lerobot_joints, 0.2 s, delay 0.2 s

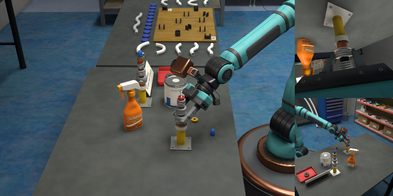R joints -22 -11 123 0 16 0, 648 242 131, 73 30 -62, -38 92 0, 48. Camera 939 1421 967, -12 -84 -53, -98 17 -4
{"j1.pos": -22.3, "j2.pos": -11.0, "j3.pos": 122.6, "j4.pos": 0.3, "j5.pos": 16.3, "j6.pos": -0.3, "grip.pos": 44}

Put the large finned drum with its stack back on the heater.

{"j1.pos": -22.4, "j2.pos": -10.9, "j3.pos": 122.7, "j4.pos": 0.0, "j5.pos": 16.2, "j6.pos": 0.0, "grip.pos": 71}
